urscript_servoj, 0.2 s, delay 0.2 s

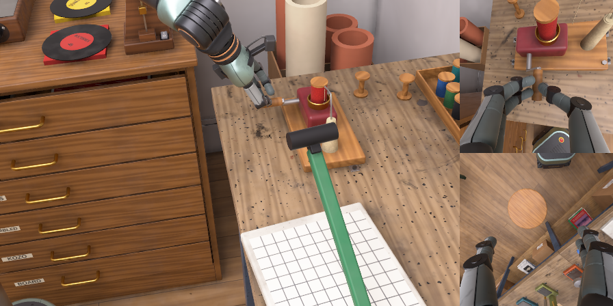R joints 57 0 58 0 -116 -90, 656 -237 1163, 0 0 -100, 0 100 0, 126, tips 0 -75 146, 12 74 147, -12 74 147. L joints -15 47 99 16 -74 145, 404 565 948, 21 46 -86, 69 -70 -20, 5, tips 0 11 143, 12 -10 145, -12 -12 145. Torso joints 887. Camera 951 -201 1624, -49 57 -66, 80 60 -7
servoj([1.0018, 0.0003, 1.0155, -0.0002, -2.0171, -1.5707]) # right
rq_move(0) # right
set_thumb([0.000, -0.075, 0.146]) # right
set_index([0.012, 0.074, 0.147]) # right
set_middle([-0.012, 0.074, 0.147]) # right
servoj([-0.2557, 0.8207, 1.7338, 0.2739, -1.2939, 2.5334]) # left
rq_move(244) # left
set_thumb([0.000, 0.011, 0.143]) # left
set_index([0.012, -0.010, 0.145]) # left
set_middle([-0.012, -0.012, 0.145]) # left
set_torso([0.887])

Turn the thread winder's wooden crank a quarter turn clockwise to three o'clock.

servoj([1.0009, 0.0000, 1.0179, -0.0002, -2.0184, -1.5706]) # right
servoj([-0.1917, 0.7139, 1.6819, 0.1904, -1.3053, 2.4796]) # left
rq_move(225) # left
set_thumb([0.000, 0.017, 0.146]) # left
set_index([0.012, -0.015, 0.147]) # left
set_middle([-0.012, -0.017, 0.147]) # left
